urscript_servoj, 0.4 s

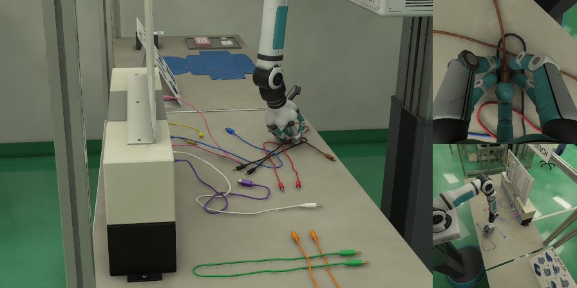R joints -21 77 97 -16 33 -39, 372 77 17, -37 -30 -88, 17 91 -39, 28, tips 0 -25 147, 23 -7 147, 13 15 146, 13 -17 93, -18 -7 146. Torso joints 970. Base. Camera 843 1965 716, -12 -93 -35, -99 12 0
servoj([-0.3618, 1.3467, 1.7010, -0.2837, 0.5826, -0.6822])
rq_move(210)
set_thumb([0.000, -0.025, 0.147])
set_index([0.023, -0.007, 0.147])
set_middle([0.013, 0.015, 0.146])
set_ring([0.013, -0.017, 0.093])
set_little([-0.018, -0.007, 0.146])
set_torso([0.970])
set_base([0.000, 0.000, 0.0000])

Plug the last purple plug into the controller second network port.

servoj([-0.3618, 1.3569, 1.6925, -0.2843, 0.5806, -0.6823])
rq_move(205)
set_middle([0.008, 0.023, 0.149])
set_ring([0.013, -0.017, 0.094])
set_little([-0.024, -0.001, 0.149])
